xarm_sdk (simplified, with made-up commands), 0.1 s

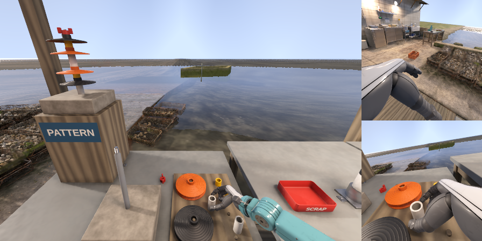R 581 -282 48, 38 66 -65, 87 -49 0, 33, tips 15 14 124, 15 80 125, 6 43 74. L 379 423 417, 59 39 -70, 55 -83 0, 96, tips 15 12 123, 21 -106 124, 4 -106 125. Base. Head -16 23. Camera 183 -25 604, 89 -25 -39, -27 -96 0
right.set_servo_cartesian([581.0, -281.9, 47.7, -180.0, -49.4, 60.3])
right.set_gripper_position(293)
right.move_thumb(15.4, 13.7, 124.2)
right.move_index(15.0, 80.2, 125.5)
right.move_middle(6.2, 43.5, 74.1)
left.set_servo_cartesian([379.4, 422.7, 416.6, -180.0, -45.4, 33.4])
left.set_gripper_position(850)
left.move_thumb(15.1, 12.0, 123.1)
left.move_index(21.2, -105.6, 124.3)
left.move_middle(4.1, -106.2, 125.3)
base.move(0.0, 0.0, 0.0)
head.move(-15.9, 22.9)

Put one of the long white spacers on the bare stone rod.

right.set_servo_cartesian([580.9, -281.8, 47.7, -179.9, -49.4, 60.3])
right.set_gripper_position(166)
right.move_thumb(15.4, 25.7, 124.2)
right.move_index(15.0, 69.2, 125.5)
right.move_middle(6.1, 42.9, 74.2)
left.set_servo_cartesian([379.3, 422.7, 416.6, -180.0, -45.4, 33.4])
base.move(0.1, -0.2, 0.0)
head.move(-15.8, 22.9)
